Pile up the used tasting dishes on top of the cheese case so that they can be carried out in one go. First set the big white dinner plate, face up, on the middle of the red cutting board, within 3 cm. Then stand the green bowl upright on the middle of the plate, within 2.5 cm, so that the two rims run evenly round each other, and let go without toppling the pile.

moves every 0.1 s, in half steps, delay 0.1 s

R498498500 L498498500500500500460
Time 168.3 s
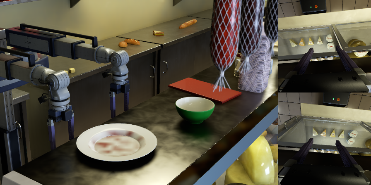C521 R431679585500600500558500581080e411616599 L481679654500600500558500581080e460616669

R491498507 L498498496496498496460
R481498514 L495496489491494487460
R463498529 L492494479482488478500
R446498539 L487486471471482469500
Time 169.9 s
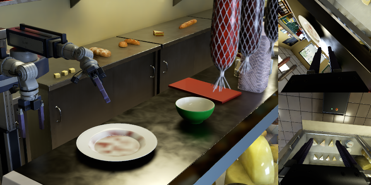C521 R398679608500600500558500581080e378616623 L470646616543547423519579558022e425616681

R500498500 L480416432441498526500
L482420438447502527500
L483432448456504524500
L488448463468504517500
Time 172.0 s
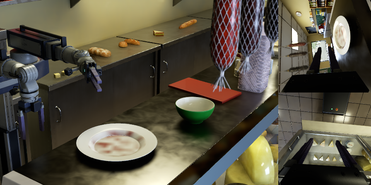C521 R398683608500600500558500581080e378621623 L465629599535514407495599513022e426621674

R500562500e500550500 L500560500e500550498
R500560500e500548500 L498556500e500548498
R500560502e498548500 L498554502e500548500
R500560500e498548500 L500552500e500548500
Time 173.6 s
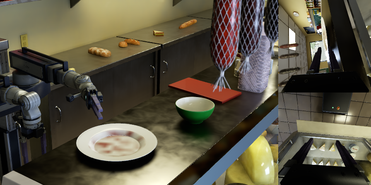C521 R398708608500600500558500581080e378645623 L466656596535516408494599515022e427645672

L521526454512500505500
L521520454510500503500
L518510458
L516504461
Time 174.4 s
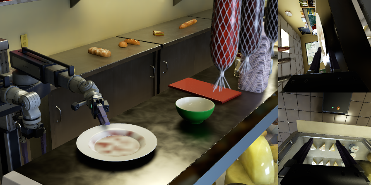C521 R398708608500600500558500581080e378645623 L473660581534523409492597522022e434645657

L501498494500500500500
hold
L500498502500500500478
hold
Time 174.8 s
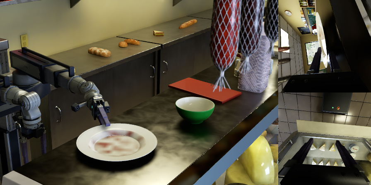C521 R398708608500600500558500581080e378645623 L473660580535524409492597522022e435645655

L500498500
hold
hold
hold
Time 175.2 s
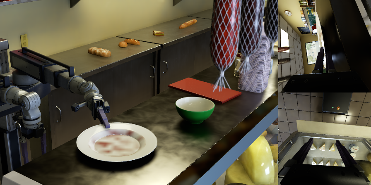C521 R398708608500600500558500581080e378645623 L473660579535524409492597522003e435645655

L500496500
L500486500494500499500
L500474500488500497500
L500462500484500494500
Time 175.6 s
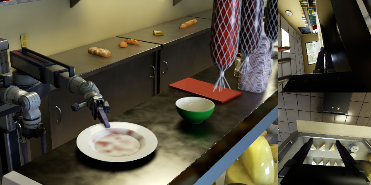C521 R398708608500600500558500581080e378645623 L473658579535521409492598519003e435645655

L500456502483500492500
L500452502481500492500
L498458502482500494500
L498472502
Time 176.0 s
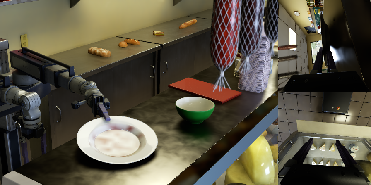C521 R398708608500600500558500581080e378645623 L474653579535511407496599511012e435645656

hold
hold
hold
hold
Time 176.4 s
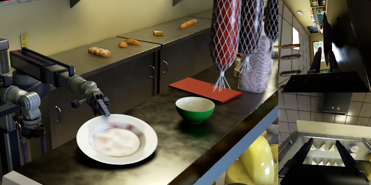C521 R398708608500600500558500581080e378645623 L474650579535508407497600507021e435645656

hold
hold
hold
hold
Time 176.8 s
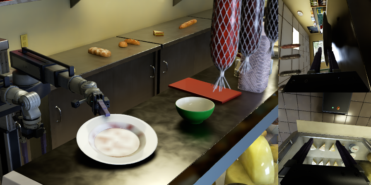C521 R398708608500600500558500581080e378645623 L474650579535508407497600507011e435645656

hold
L500502502502500500512
L498508502504500500500
R498498502 L498516504508500503500
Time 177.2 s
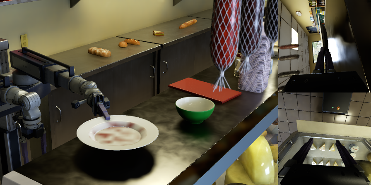C521 R398708608500600500558500581080e378645623 L474652579535511407496599510004e435645656

L498516504508500503500
L498520502510500503500
L500522502510500503500
L500522502510500505500
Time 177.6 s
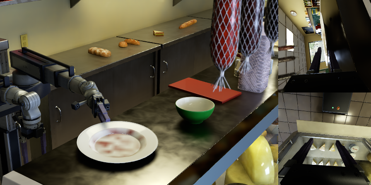C521 R398708608500600500558500581080e378645623 L473657580535518408494598517022e435645656

L500520504510498505500
L500512502
hold
hold
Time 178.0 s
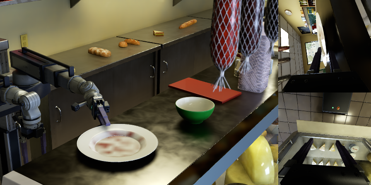C521 R398708608500600500558500581080e378645623 L473660580535523409491597522021e435645656

hold
L502498496
L503498490500502500478
L503498490
hold
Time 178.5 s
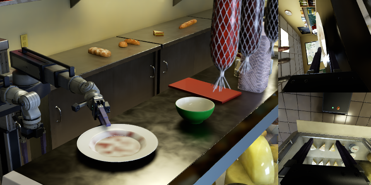C521 R398708608500600500558500581080e378645623 L474660579535524409491597522021e435645655

hold
hold
hold
L500496500
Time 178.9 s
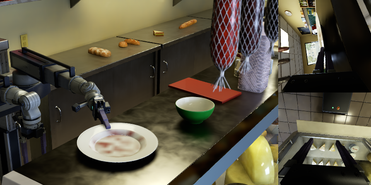C521 R398708608500600500558500581080e378645623 L474660579534524409491597522003e436645654

L500486500494500497500
L500474500488500495500
L500462500484500494500
L500456502482498494500
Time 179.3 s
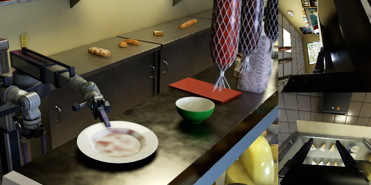C521 R398708608500600500558500581080e378645623 L474658578534520408493598519003e436645654

L500450502481498492500
L498458502483500492500
L498470502
L500480502
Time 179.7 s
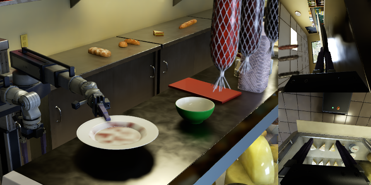C521 R398708608500600500558500581080e378645623 L474652578535510407497599510003e435645655

L500484502494498497500
hold
hold
hold
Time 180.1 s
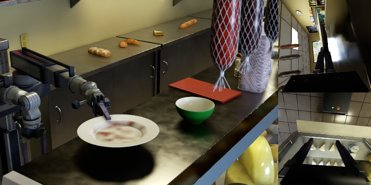C521 R398708608500600500558500581080e378645623 L474651578536509407497600509003e435645655

hold
L500486516
L505486535494496497500
L510484561492494497500
L514482580492490497500
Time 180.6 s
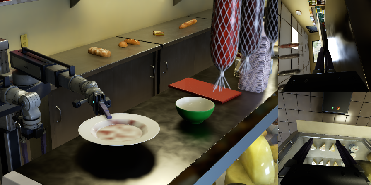C521 R398708608500600500558500581080e378645623 L475651583537509408497600509003e435645658

L520480600490488497500
L524480611490486497500
L527480617492486495500
L527482617492484495500
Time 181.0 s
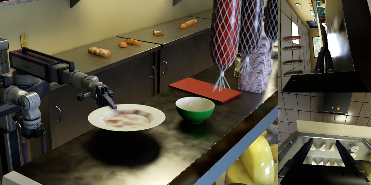C521 R398708608500600500558500581080e378645623 L480650605546507411497600506003e433645677

L529482619492482495500
L529482619492482495500
L531484617492482495500
L535484618492480495500
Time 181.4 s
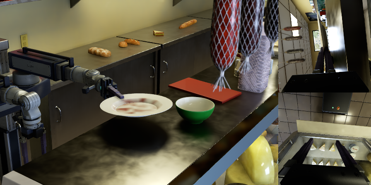C521 R398708608500600500558500581080e378645623 L486649629556505417497600504003e430645694

L541484616492480495500
L543484613492480495500
L554486610494480495500
L562488606494478495500
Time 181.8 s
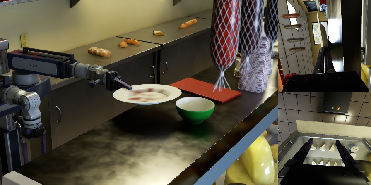C521 R398708608500600500558500581080e378645623 L494648649566504425497600503003e430645705

L573490599496478496500
L582492592496478498500
L588492585498480498500
L591492581498480498500
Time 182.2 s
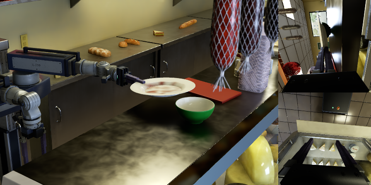C521 R398708608500600500558500581080e378645623 L509649669576505435495600503003e436645716

L593494579498482498500
L593494577498482498500
L595494575498484498500
L596494571498484498500
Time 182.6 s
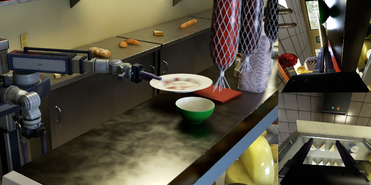C521 R398708608500600500558500581080e378645623 L528650685583508446493600504003e449645723

L596494571498484498500
L592494567500486498500
L577498558500490500500
L560504546502492502500
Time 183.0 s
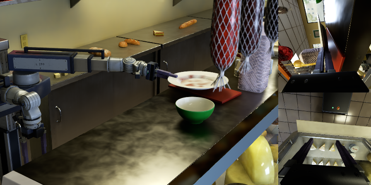C521 R398708608500600500558500581080e378645623 L547652698588511454490599504003e464645729

R498498500 L534508525502494504500
L513508509502498504500
L498506500502500502500
L496502500502500502500
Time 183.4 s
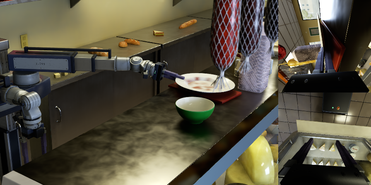C521 R398708608500600500558500581080e378645623 L553657703589518457483598507003e472645732

L496500500
hold
hold
hold
L498500500502500500516
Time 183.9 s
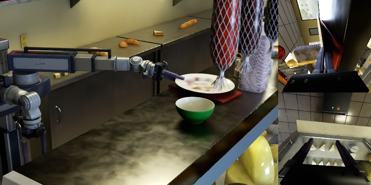C521 R398708608500600500558500581080e378645623 L553657703589518458483598507003e473645732

hold
hold
hold
hold
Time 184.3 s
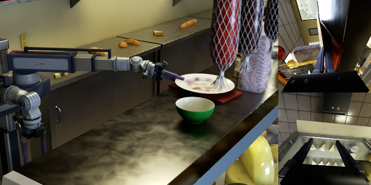C521 R398708608500600500558500581080e378645623 L553657704589519458483598508006e473645732

hold
hold
hold
L492498501
L479498508
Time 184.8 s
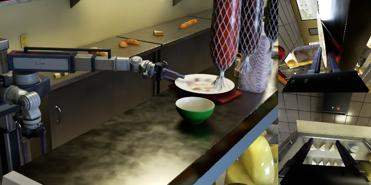C521 R398708608500600500558500581080e378645623 L553657704589519458483598508019e473645732

L464498517
L450498523
L448498523
L456498520
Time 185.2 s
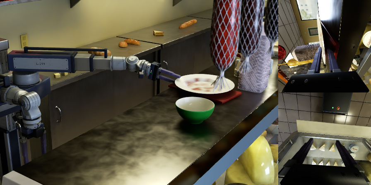C521 R398708608500600500558500581080e378645623 L547657706589519458483598508019e466645734

L473498511
hold
hold
L500498500
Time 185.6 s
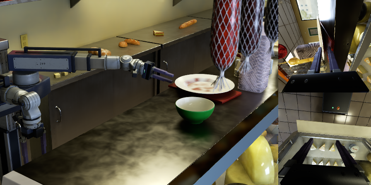C521 R398708608500600500558500581080e378645623 L541657709589519458483598508019e460645737

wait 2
R500490500e500492500 L500490500e502492502
R500474500e500476500 L500476500e502476502
R498456500e500460500 L500456500e500460502
R498444500e498452500 L498442500e500452502
